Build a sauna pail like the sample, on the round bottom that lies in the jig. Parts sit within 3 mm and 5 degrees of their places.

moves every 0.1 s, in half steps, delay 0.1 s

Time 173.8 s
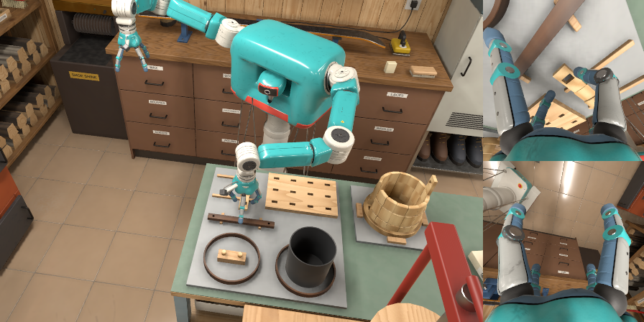C543 R406694587500600500422500563126t500427623i572500623m500572623r428500623e424660654 L515751467501600507401500514044t500529623i593500612m500471623r404500609e586698480

L501496502
hold
hold
L501508502
L500518500
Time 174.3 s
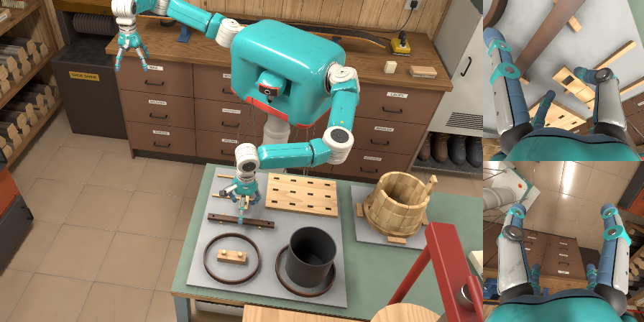C543 R406694587500600500422500563126t500427623i572500623m500572623r428500623e424660654 L515752467501600507401500514044t500529623i593500612m500471623r404500609e585698480

L500522500
L501520502t500497500m500503500
L503518501t500496499i503500498m500506498
L503514501t500497500i503500497m500502500
L501506502t500497499m500504499
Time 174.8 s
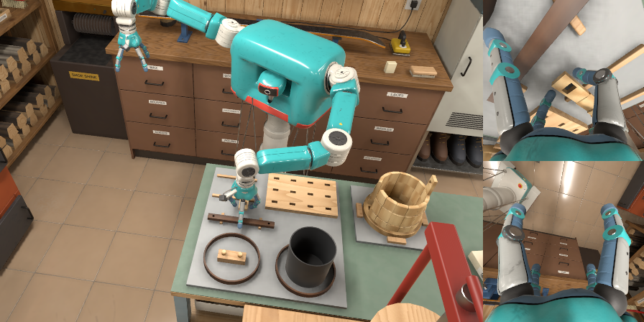C543 R406694587500600500422500563126t500427623i572500623m500572623r428500623e424660654 L514757467501600507401500514040t500527623i593500611m500474623r404500609e585701481

Lt500501500i502500498m500499500
Lt500501500m500499500
Lt500497501m500503501
Lt500491501
Lt500496500
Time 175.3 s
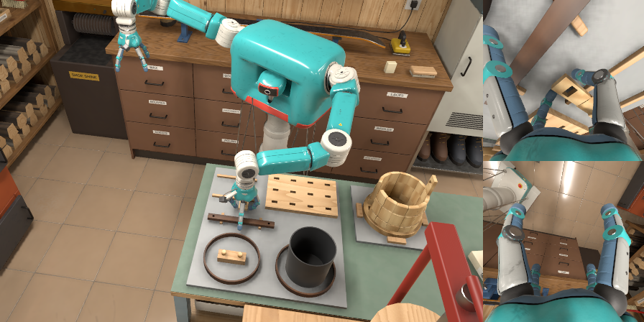C543 R406694587500600500422500563126t500427623i572500623m500572623r428500623e424660654 L514759467501600507401500514034t500524623i596500609m500476623r404500609e585701481

Lt500495500m500505500
Lt500497499m500503499
Lt500494498i497500503m500507497r502500501
L501490502i495500504r504500503
L501478504t500494498i495500504m500508497r505500504
L501460508i495500504r505500504
